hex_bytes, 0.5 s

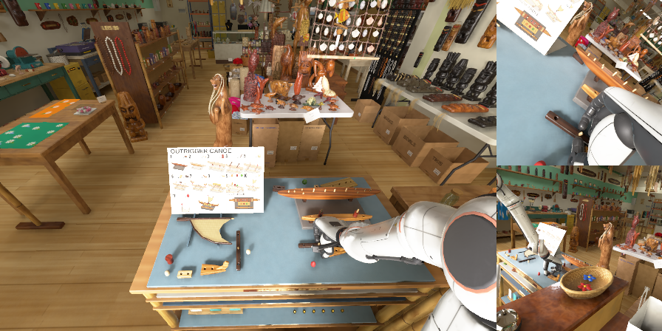R 282 747 426, 1 100 0, -3 0 100, 5, tips 24 49 154, 25 88 157, 9 61 105, -14 57 93, -30 55 85. Base. Camera 758, 0 62 78, 100 0 0

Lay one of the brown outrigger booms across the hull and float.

800800800800800800FFF80D82C7ED8167A77E480280A7D68018107DF80080D7DE800800800
